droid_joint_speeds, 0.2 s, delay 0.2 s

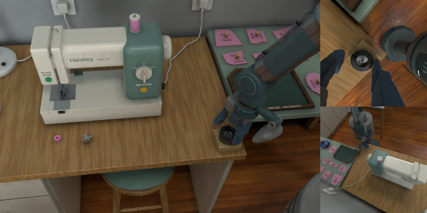R joints 20 23 134 3 25 -84, 378 -118 53, -3 3 -100, -88 46 4, 70. Torso joints 90. Camera 361 473 833, 27 -58 -77, -88 -47 4

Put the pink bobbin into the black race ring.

[0.00, -0.05, 0.01, 0.00, 0.04, 0.01, 0.25, 0.000]
